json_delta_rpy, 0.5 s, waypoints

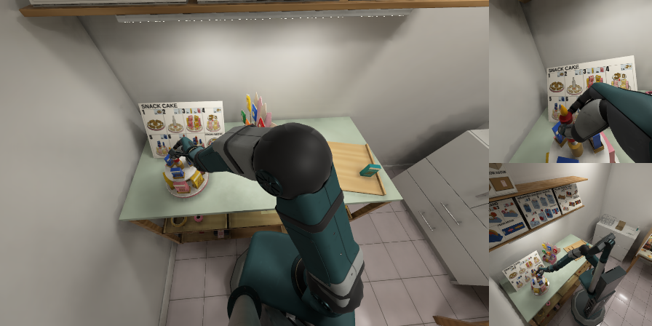R 311 607 234, -24 77 -59, 95 30 0, 10, tips 15 30 124, 15 65 125, 7 45 62. Base. Head 18 56. Camera 8 195 771, 53 17 -83, 31 -95 0

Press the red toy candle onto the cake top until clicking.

{"arm": {"position": {"x": 0.4, "y": 0.2, "z": -7.2}, "rotation": {"roll": 0.3, "pitch": -0.9, "yaw": 0.0}, "grip": 0.00, "thumb": {"thumb_x": 2.0, "thumb_y": 25.1, "thumb_z": -9.0}, "index": {"index_x": 4.0, "index_y": -24.0, "index_z": -9.0}, "middle": {"middle_x": 0.0, "middle_y": 0.0, "middle_z": 1.0}}, "base": {"forward": 0.4, "left": 0.0, "turn_left": 0.0}, "head": {"pan": -0.1, "tilt": -0.1}}
